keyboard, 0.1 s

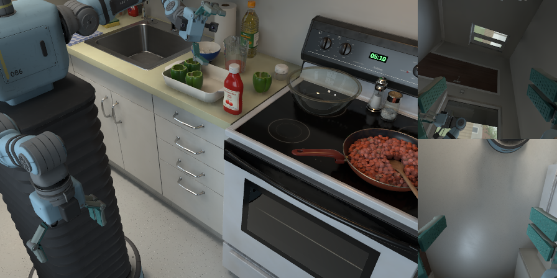R -286 651 515, 0 100 0, 65 0 76, 120. L 7 393 942, 44 -2 -90, 25 -96 14, 120. Camera 867, 0 60 80, 100 0 0

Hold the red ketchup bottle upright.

L> d23 f10 w27 k11 q7 j10
